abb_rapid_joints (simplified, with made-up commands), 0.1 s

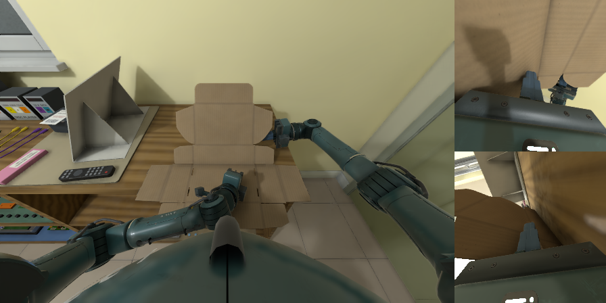R joints 56 28 -52 46 136 -81 -5, 576 -117 872, -4 98 -18, 0 -18 -98, 0. L joints 30 19 -73 119 -15 -75 150, 425 -40 816, 81 -32 -50, 46 -18 87, 0. Torso joints 330. Base. Head 0 45. Camera 110 0 1260, 71 0 -71, 0 -100 0
T_ROB_R: MoveAbsJ [55.9,27.8,-52.0,46.2,135.9,-80.6,-5.3], v10, fine, tool0;
T_ROB_R: g_MoveTo 0.0;
T_ROB_L: MoveAbsJ [30.3,19.3,-73.0,118.9,-15.4,-74.7,150.1], v10, fine, tool0;
T_ROB_L: g_MoveTo 0.0;
Set_torso [330.2];
Set_base [0.0,0.0,0.0];
Set_head [0.0,45.1];

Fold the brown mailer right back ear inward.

T_ROB_R: MoveAbsJ [56.0,27.8,-52.0,46.0,135.8,-80.7,-5.3], v10, fine, tool0;
T_ROB_L: MoveAbsJ [30.2,19.3,-73.1,118.6,-14.5,-74.8,150.0], v50, fine, tool0;
